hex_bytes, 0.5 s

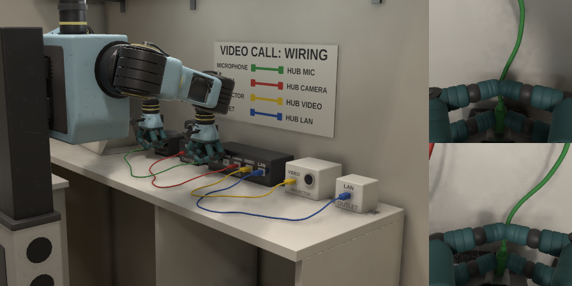R -28 411 1645, 0 100 0, -75 0 66, 0, tips 19 0 108, 19 10 105, -19 11 108, -19 -10 108. L -215 413 1863, 0 100 0, -68 0 74, 0, tips 19 5 108, 19 -6 108, -19 -11 107, -19 10 107. Base. Camera 1297, 0 20 98, 100 0 0

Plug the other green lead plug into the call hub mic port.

83880F7FA800800800FFF8008008008008008008008008008008008008427FF800800800800FFC800800800800800800800800800800800800800800800
